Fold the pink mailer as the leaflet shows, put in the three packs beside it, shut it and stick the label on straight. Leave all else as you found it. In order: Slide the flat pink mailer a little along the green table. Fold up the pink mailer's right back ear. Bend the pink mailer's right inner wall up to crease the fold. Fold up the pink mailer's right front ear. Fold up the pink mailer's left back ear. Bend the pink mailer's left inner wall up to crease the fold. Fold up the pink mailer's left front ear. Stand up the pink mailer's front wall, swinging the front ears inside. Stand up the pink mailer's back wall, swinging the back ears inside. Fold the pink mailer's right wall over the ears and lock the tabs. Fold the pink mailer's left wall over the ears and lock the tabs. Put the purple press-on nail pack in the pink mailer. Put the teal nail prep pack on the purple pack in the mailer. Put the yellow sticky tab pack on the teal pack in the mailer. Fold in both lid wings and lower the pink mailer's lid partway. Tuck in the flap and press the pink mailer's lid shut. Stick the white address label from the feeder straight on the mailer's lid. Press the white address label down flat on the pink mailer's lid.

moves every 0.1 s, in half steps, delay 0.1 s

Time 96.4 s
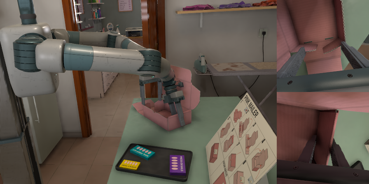C519 R546645533520593469548463421038e506549482 L512632584500600499412500452103e454544643

hold
hold
hold
hold
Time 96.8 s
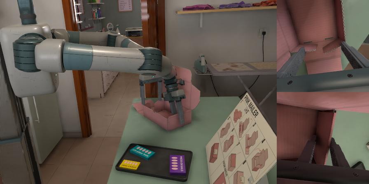C519 R546644534517595472549467419038e507547479 L512632584500600499412500452103e454544643

hold
R504494499499486499500
R507488499499472499509
R508484497497460497500
R511482494497456497514
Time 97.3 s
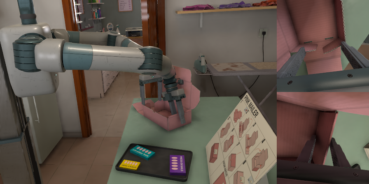C519 R546643534520594474557467425047e507546478 L512632584500600499412500452103e454544643

R510482496497454497500
R510482496496454496515e505474480
R508482497496456496500
R507482499497456494500
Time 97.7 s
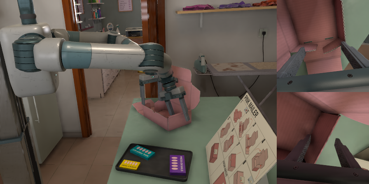C519 R548639533529593479575464444070e508542473 L512632584500600499412500452103e454544643

R504484501497456494500
R501484501496454493504
R501484501494454492500
R500486503496454490500
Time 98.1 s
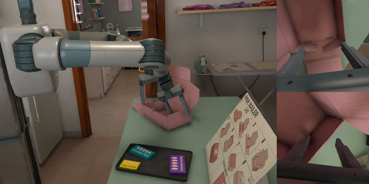C519 R549636535538592487585460467074e509538469 L512632584500600499412500452103e454544644

R500486503496456490500
R500486503496456490506e501480476
R499488501497456492500e501480476
R497492503496454493500
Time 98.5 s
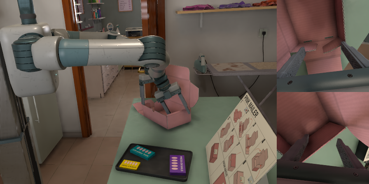C519 R548634536545589497589455491081e509535464 L512632584500600499412500453103e454543644

R494496503497454494500
R493496501497454494500
R490498502499456496500
R487504504497454494500
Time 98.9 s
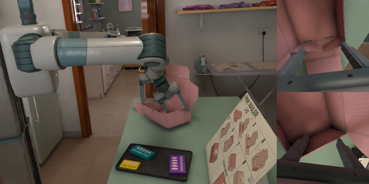C519 R548633537547588509587452512080e509532458 L512632585500600500412500453103e454544644

R486516503
R486530500491468492500
R484538499 L503524497
R483540500e500516511
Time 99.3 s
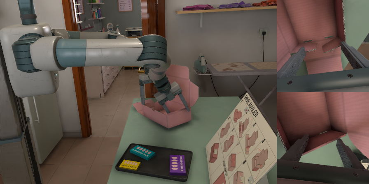C519 R548634538545588515587453515081e509533453 L512632584500600500412500452103e455544644

R482540502e500516514
R480538503486466489500e500512514
R477534503
R477526503
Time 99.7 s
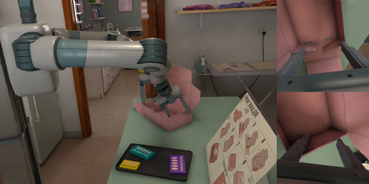C519 R549638537545588515587453512081e509536454 L512632583500600499412500452103e455543643

hold
hold
R483518503484476487504
R490512504484490485508
R497504503486502483500
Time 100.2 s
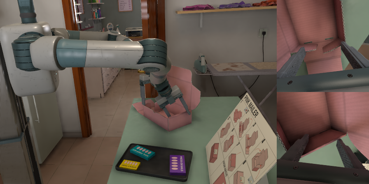C519 R549638537546588515587453512081e509536454 L512632583500600499412500452103e455543643

R509492506490512487505
R513482507494514486500
R514478506498510484500
R509480508500494483500
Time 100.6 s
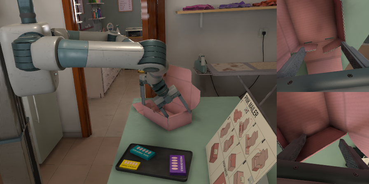C519 R549637538553585506584447508095e509538460 L512632584500600499412500452103e454543643

R502486510501478487500
R499492510500466492500e500490477
R496496510501462496500e500486472
R494498511500460497500
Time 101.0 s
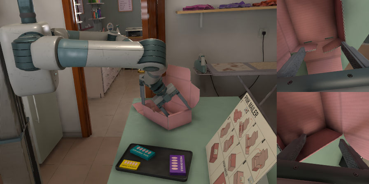C519 R550634539558580511579441515095e509537459 L512632584500600499412500452103e454543643

R494500509499464499500
R497500506500476500500
R499500501500488500500
hold
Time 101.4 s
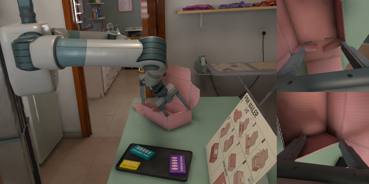C519 R549634541556580523574440531095e509534454 L512632584500600499412500452103e454543643

R501500499
hold
R501502499497500503500
R503508497493500513500
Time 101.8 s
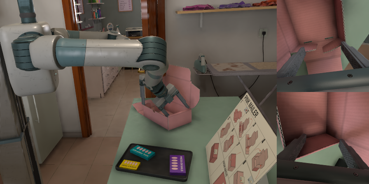C519 R549634541555580525573440532095e509534453 L512632584500600499412500452103e455543643

R503516494487500521496
R503522494489500523500
R503524494490500518497
R501530493493500513500
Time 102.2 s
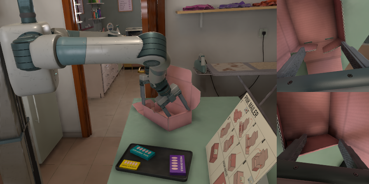C519 R549636541546586521579449535090e509531456 L512632583500600499412500452103e455543643

R501538493493500510500
R503540491
hold
hold
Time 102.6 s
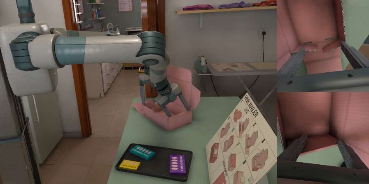C519 R549636541546587520579450535091e509531457 L512632583500600498413500451104e455544643

R501526493493502507500e502498521
R503514494490502502500e502492524
R503504494484502496500
R503498494483500492500
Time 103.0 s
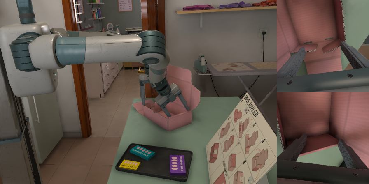C519 R549636541547586519578449536091e509530459 L512632583500600498413499451103e455544643

R503502494486500494500e502500521
R501508496490500502500e500514511
R501516493e500524503 Le500512497
R501522493493500507500e500528503
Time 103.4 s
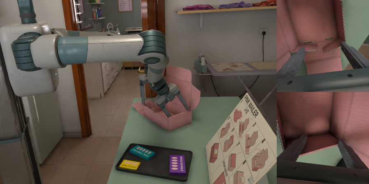C519 R549636541550585513577449538090e509531462 L512632583500600498413499451103e455543643

R501530493494500509500
R501536493493500510500
R501536493
hold
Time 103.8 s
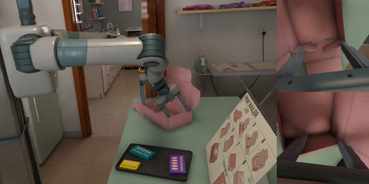C519 R549637541550586513577449539091e509533461 L512632583500600498413499451104e455544643

hold
hold
hold
hold
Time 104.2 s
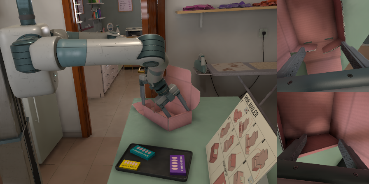C519 R549637541551585512577449539091e509534462 L512632583500600498413499451103e455544643

R501524496496506510500
R499516499496512510500
R496508504496518510500
R494498509497520509500
R493492510499520507500
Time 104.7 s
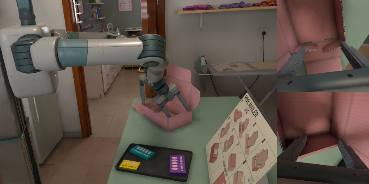C519 R549637541550586509579450535090e509534464 L512632583500600498413499451103e455544643

R492486511499518504500
R493486510500512503500
hold
R499498501
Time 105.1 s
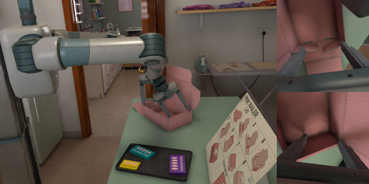C519 R548635543549587504583452527090e509533468 L512632583500600499413499451103e455544643

hold
hold
hold
hold
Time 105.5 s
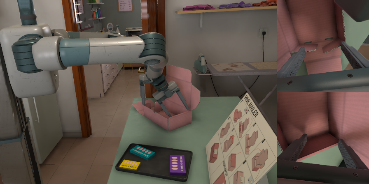C519 R548634543549587503584452526090e509533468 L512632583500600499413499451103e455544644

R500502503
hold
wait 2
R496496499497494511500
R491490494496488521500
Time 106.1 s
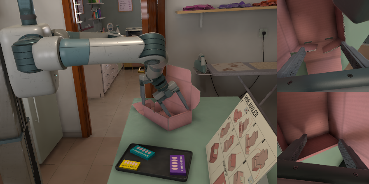C519 R548635543549587503584452526090e509533468 L512632584500600499413499451103e454544644

R490482493495484531500 L497524506503500500500
R489480492495482534497
R489480494495480534500
R487480493495478534497
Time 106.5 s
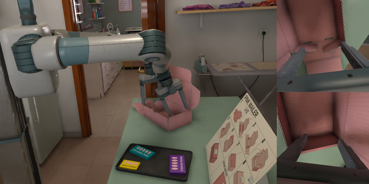C519 R546632542532595504588469536087e509530465 L512632583500600499413499451103e455544643

R487480493493480535500
R489480489493480535500e500504506 Le501514496
R494488477493482533500e500512503
R503498463492484526500e500514500
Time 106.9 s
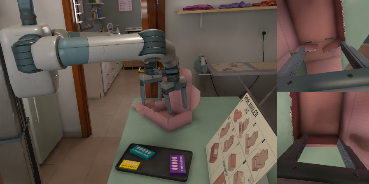C519 R544628540510599503587489547086e509529464 L512632583500600499413499451103e455544643

R504514465492490517500e500522500
R504524476e500522506
R501522490
hold
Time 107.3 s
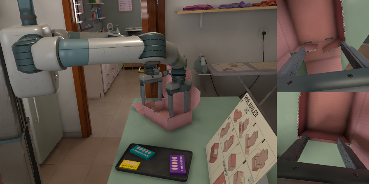C519 R545631535500600500585500553086e509532464 L512632583500600499413499451103e455544643

R501508499500500500500
hold
hold
R501522499
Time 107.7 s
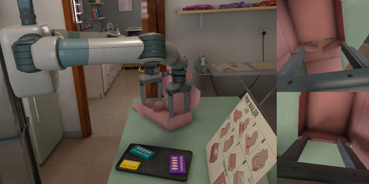C519 R545631535500600500585500553085e509532464 L512632583500600499413499451103e455544643

R501532499 L496522507
R501534499 L496504507
L494484509
L487468518503500500500
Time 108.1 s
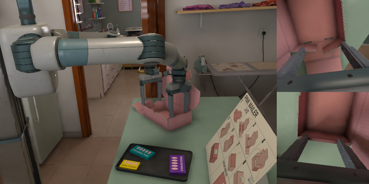C519 R545631535500600500585500553085e509533464 L512632584500600499413499451104e455544643

L479460527500498500460
L464488543500494500460
L455526551500492503460
L466564540500494503460
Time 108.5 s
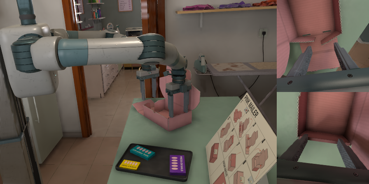C519 R544631535500600500585500553085e509533464 L507627589500600499414500449062e451541648

L486580517500496503460e493538501
L508568489500498500476
L522542469500500500500
L529518459
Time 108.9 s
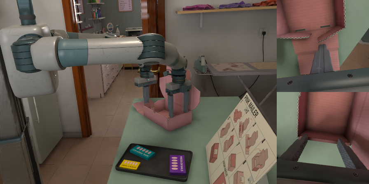C519 R544631535500600500585500553085e509533464 L505639592499600499415499447000e448547651

L529508453
L529504453
L529502459500498500500
L515498481500486500500
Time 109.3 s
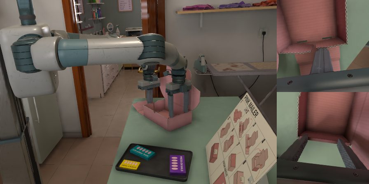C519 R544631535500600500585500553085e509533464 L509641584499600499415499447000e453549644

L500494511500472500500
L488490533500462500500
L482490541500456500500
R501532499 L482490541500454500500e472492534
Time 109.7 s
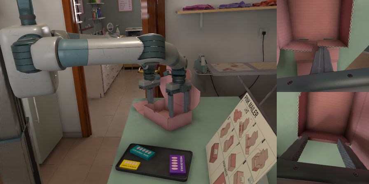C519 R544631535500600500585500553085e509533464 L509640586499600499425499434000e453550644

L482490541500454500500e473490533
L483490543500454500500e475488531
L482490541500454500500e471494533
L481490543500454500500e468498533
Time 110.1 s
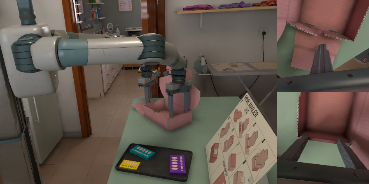C519 R544631535500600500585500553085e509533464 L506638593500600499447499415000e448548650

R501530499 L481492543500454500500e471496530
L479494544499454501500
L479494544499454501500
L478494545500456503500
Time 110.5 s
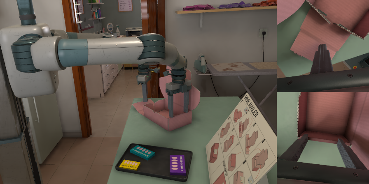C519 R544631535500600500585500553085e509533464 L502636601500600499473499404000e443547656

R503528497 L476496547501456501500
L475498551500454500500
L474498550500454500500
L472500551500454500500
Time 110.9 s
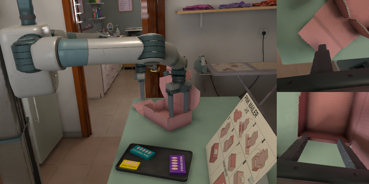C519 R544631535500600500585500553085e509533464 L498635610500600499500499400000e436547662

R501526499 L474500550501454501500
L475504548501454501500
L478512543500456500500
L485538530500458500500e477514512
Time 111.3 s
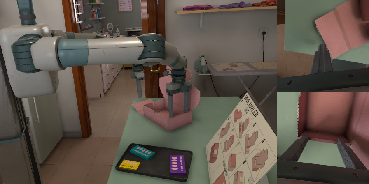C519 R544631535500600500585500553085e509533464 L493636619501600499528499404000e428547668

L492562514500462500500e492528500
L500574500500468500500e510536487
R501524496 L504568493500476500500
L504546493
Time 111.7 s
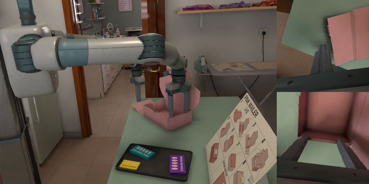C519 R544631535500600500585500553085e509533464 L492646621501600499549499413000e425551669

L501522496500494500500
R501524499
hold
hold
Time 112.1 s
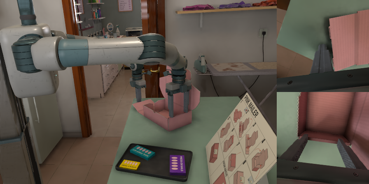C519 R544631535500600500585500553085e509533464 L492650621501600499553499415000e426554667

L501482499
L504460499501502501500
L521440487
L535440470501502501500
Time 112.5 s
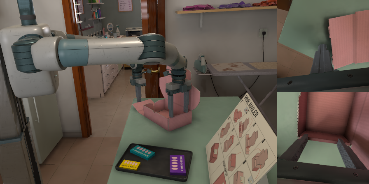C519 R544631535500600500585500553085e509533464 L492646621501600499553499415000e426553668

L556460446
L570482426e580498441
L580498413e588508427
L580504413e588506421
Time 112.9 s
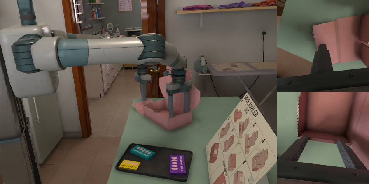C519 R544631535500600500585500553085e509533464 L502639611500600500552500415000e435550662

L573506417
L563504427
L553504434
L545504440
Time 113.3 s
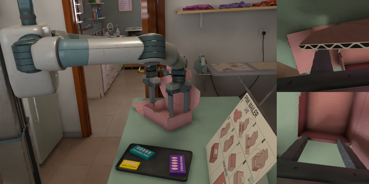C519 R544631535500600500585500553085e509533464 L514640597500600500552500415000e449551649

L538504445500500500500
L532502453
L522500469
hold
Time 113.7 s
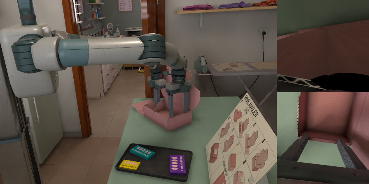C519 R544631535500600500585500553085e509533464 L521640588499600500552500415000e456553639

hold
L500500500
hold
hold
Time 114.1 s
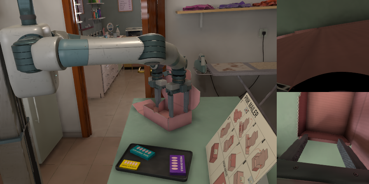C519 R544631535500600500585500553085e509533464 L521640586500600500552500415000e457553638

hold
L501502501
L501504501
hold
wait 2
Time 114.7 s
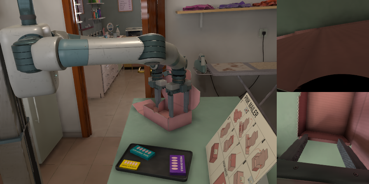C519 R544631535500600500585500553085e509533464 L521641587500600500552500415000e457554638

L485498521
L465498544
L440496573e445486573
L423494590
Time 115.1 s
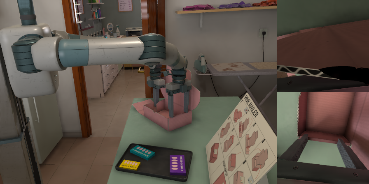C519 R545631535500600500585500553085e509533464 L518640591500600500552500415000e454553641

L415492601
L412492604
L413494603
L417498595e410486572
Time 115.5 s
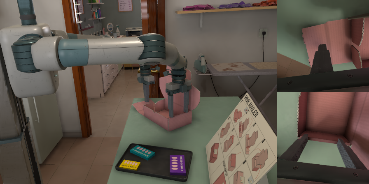C519 R544631535500600500585500553085e509533464 L503639609501600500552500415000e440551657

L438518571
L462538541
L485556513
L499560496
